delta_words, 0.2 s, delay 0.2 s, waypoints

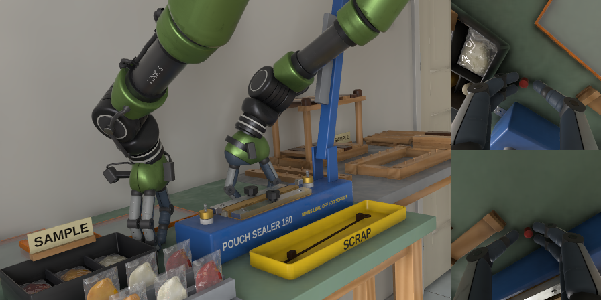R 39 274 926, 8 100 -2, 98 -8 19, 23, tips 0 -20 145, 12 19 147, -12 20 147. L -143 274 765, -3 100 -7, 31 8 95, 23, tips 0 20 145, 12 -20 146, -12 -20 146. Base. Camera 292, -1 17 99, 100 9 0

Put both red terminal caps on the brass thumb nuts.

R right 2 down 2 tipaway 0 open 2t500499501i500500500m500500499 L down 2 tipaway 0 open 1t500502500i500500500m500500500 B500500500
